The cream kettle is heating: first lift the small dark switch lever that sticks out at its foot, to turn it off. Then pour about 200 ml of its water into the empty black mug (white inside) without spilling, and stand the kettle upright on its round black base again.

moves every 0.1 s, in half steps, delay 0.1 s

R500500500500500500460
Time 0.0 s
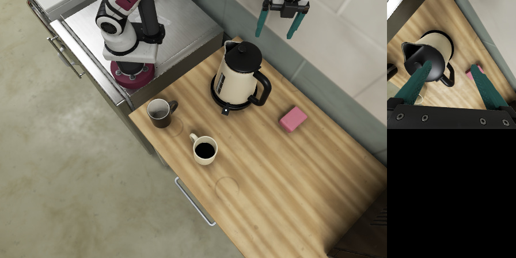C570 R560642375500600500600500491080

R495500496501500498460
R488502488505502493460
R479502478509506489460
R472504468513510484460
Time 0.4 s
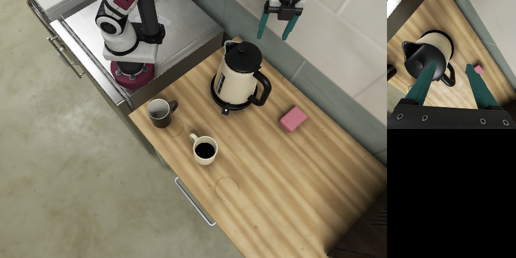C570 R558642374503600502599497490053

R465506461517518477460
R458506451519524471469
R452508445518530468500
R449514441518534468500
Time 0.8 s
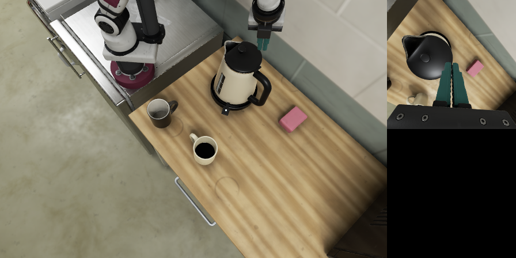C570 R551644365523597513595481475000

R446522442520540469500
R446530444523542473500
R448542449522542479500
R449556456524540484500
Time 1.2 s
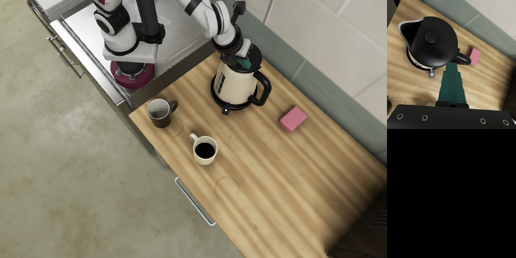C570 R539649352548586517578468446000

R450570465527540488500
R450580470527540492500
R452592475528540495500
R455598478530540496500
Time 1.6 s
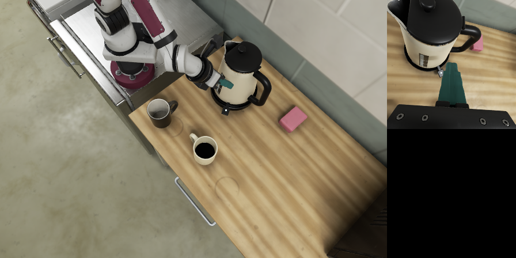C570 R529664345560578518555475420000

R458604482529540497500
R463608484528538497500
R473604486523532497500
R485592489518526499500
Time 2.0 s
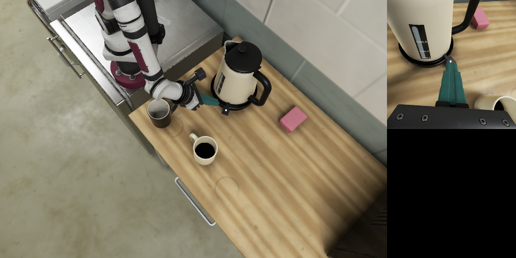C570 R521686341568571516530493405000

R496572494511518500500
R503550497504512500500
R503528499501506498500
hold
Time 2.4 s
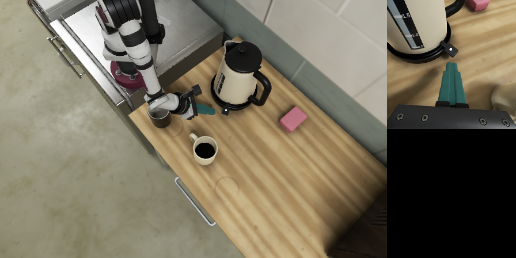C570 R520700340571569514519500402000

hold
R503500499
hold
R504504502
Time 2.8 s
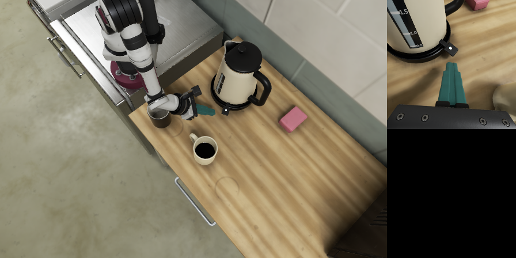C570 R520701340571569513518500402000

R512522503
R522538505
R524536504
R522524505
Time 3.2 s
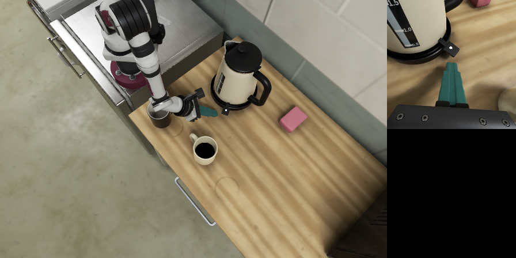C570 R523706341571569513519500402000

R523510503
R522502505
R514494502
R506488501
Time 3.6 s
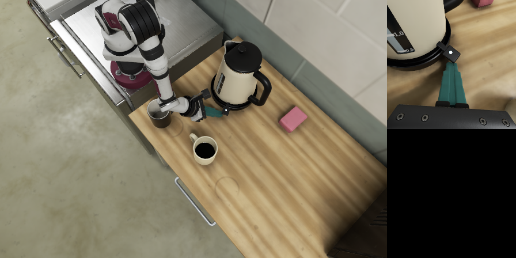C570 R527708342571569513519500402000

R503486499
R502488501
R502492501
hold
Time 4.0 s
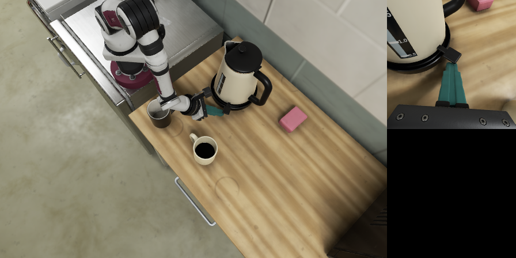C570 R528706342571569513518500402000

hold
R482490497
R468478493502502501500
R476470494508506501500
R493468495517508501500
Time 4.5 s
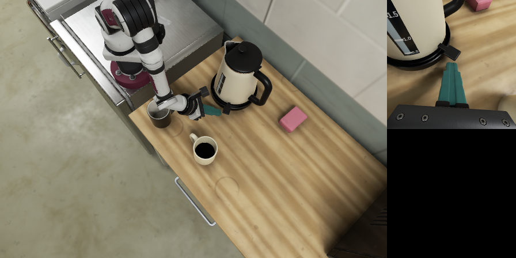C570 R525703341571569513518500402000

R510468498529512499500
R520470500538516499540
R527472503546518498540
R533472503551518498540
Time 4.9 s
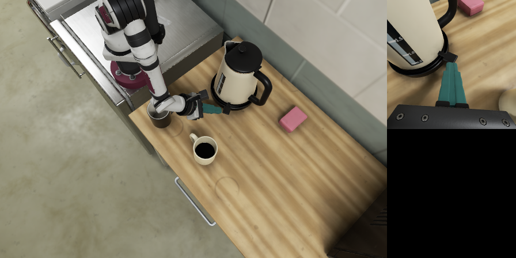C570 R526697340572566519509519402000

R537474505555516498540
R540474508559514499534
R542474509561514500500
R542474509560512502500
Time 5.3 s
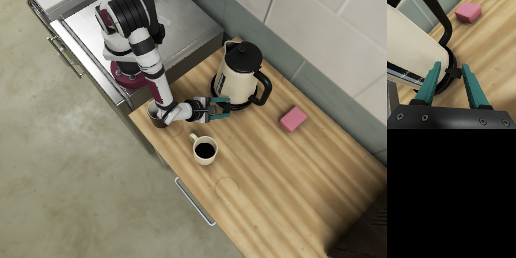C570 R533691342576555535498555417049

R542474509560508502500
R542472509562506503500
R541472511561504505500
R538474514559502506500
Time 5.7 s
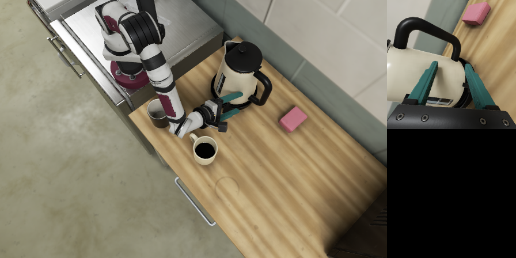C570 R542685344577538551492586449054

R532476512552500505500
R527478509544500504500
R519484506533500503500
R514490504523498503500
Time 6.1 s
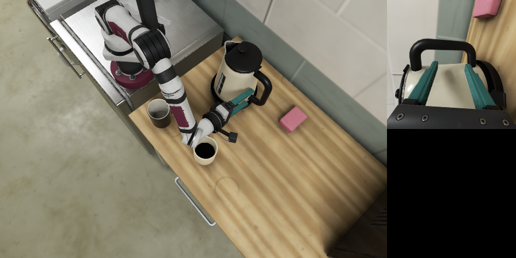C570 R549680346575520563487598484054

hold
R502498501504500500500
hold
hold
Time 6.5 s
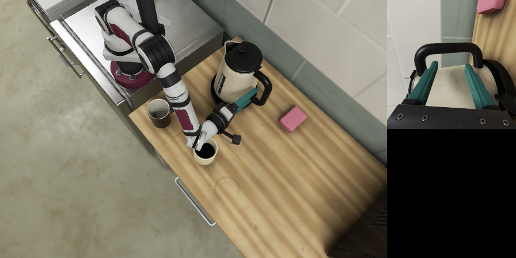C570 R551679347574514565486599495054

R511502509
R523504518498498499500
R534506528
R539506532
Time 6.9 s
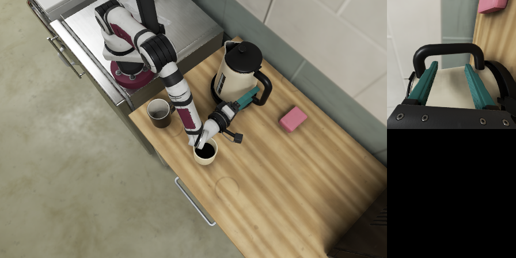C570 R553679349574514566486599495054

R541508535500500500500
R541508537500500500525
R534506532
R525504522
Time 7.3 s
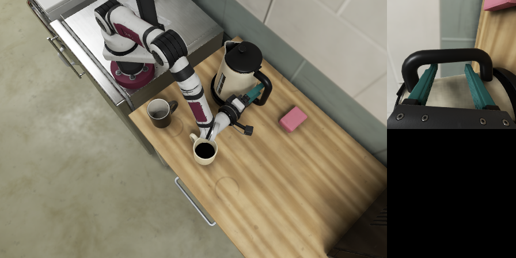C570 R562681356574514566486599494058

R512502512505500504500
R501502507508500508500
R498500506509500508500
R498500504509500508500
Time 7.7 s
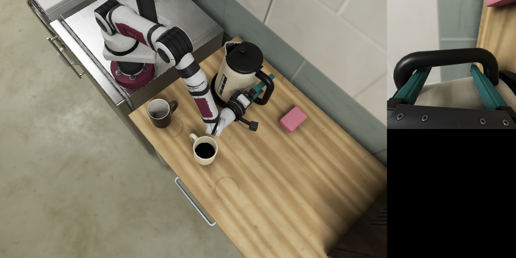C570 R565681359573514567484599497079

hold
hold
hold
R499490502
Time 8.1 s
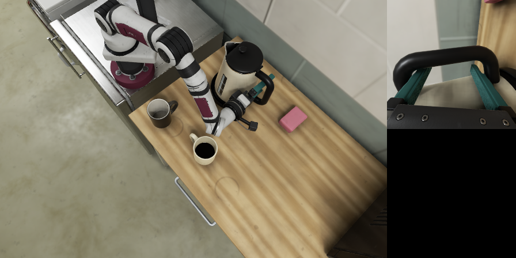C570 R565681359573514567481598500079

R497480501
R499464497
R494454493503502503500
R484444487500504500500
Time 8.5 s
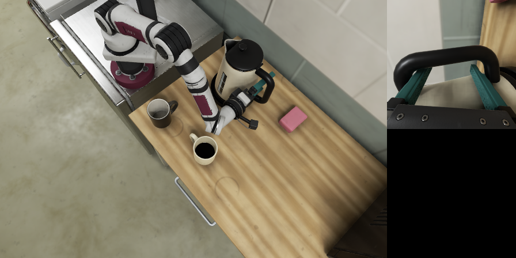C570 R564677359573514567482598499077

R470440478495508496500
R456438466492510492500
R446436457489512491500
R438438452487512490500
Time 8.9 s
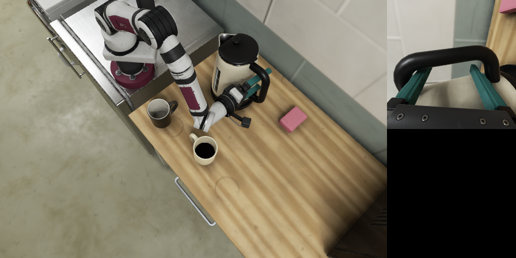C570 R557666354578514561488599493077

R434442450485512489500
R431446448485514489500
R429450448485514489500
R430454446482514490500
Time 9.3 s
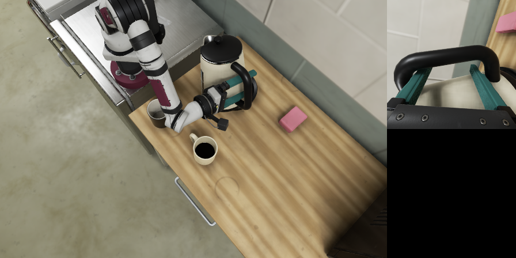C570 R543655343585514550496598479077

R428456445482514490500
R426458444481514489500
R426460444481514489500
R427462442481514489500
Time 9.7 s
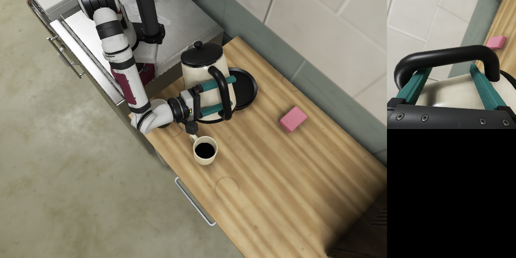C570 R527646331591514538502593462076

R425466442481514489500
R424470439478514491500
R423474436475516492500
R424480435473516491500
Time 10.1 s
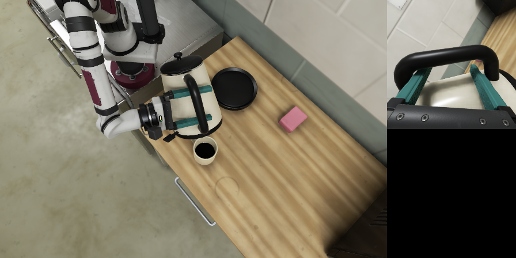C570 R511640319596512526504584446077

R425486435473516491500
R433498439473516493500
R443510441472516494500
R454522445474516495500
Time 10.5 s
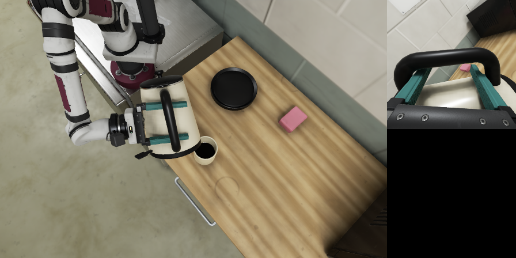C570 R496640306599509512502570429077

R463528449476514496500
R473532456478512499500
R480530465482512501500
R485524474487510501500
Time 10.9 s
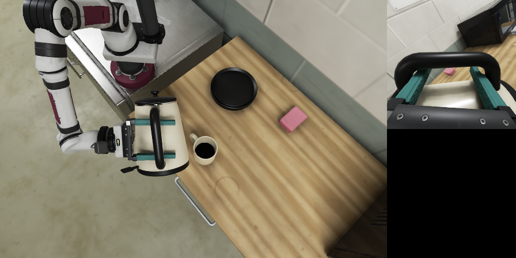C570 R490646296600507502498556417076

R489516480491506501500
R494508489
hold
hold
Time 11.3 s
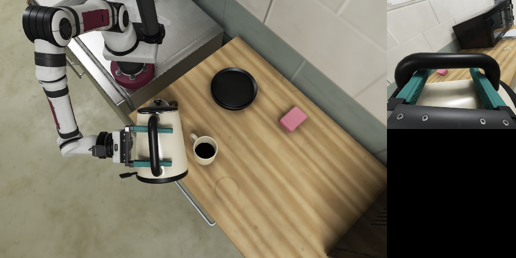C570 R488650293600507498495550414076

hold
hold
hold
hold
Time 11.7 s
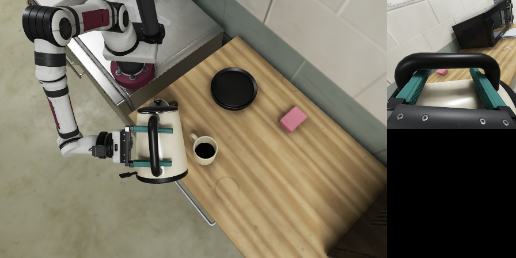C570 R488650293600507498495551414076

hold
hold
hold
hold
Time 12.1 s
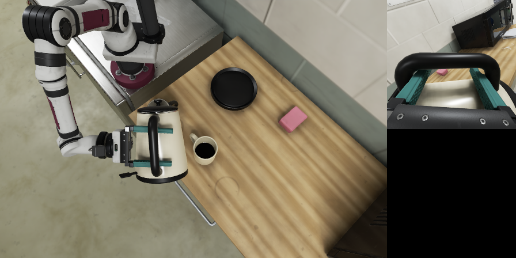C570 R488650293600507498495551414076

hold
hold
hold
hold
